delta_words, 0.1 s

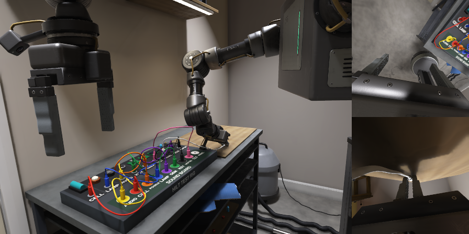R 218 339 1029, 54 60 59, -74 0 67, 11. L -138 79 320, 0 100 0, 25 0 97, 110. Base. Camera 364, -1 19 98, 100 5 0

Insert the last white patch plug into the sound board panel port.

R up 8 tipaway 0 close 11 L right 0 B500500500
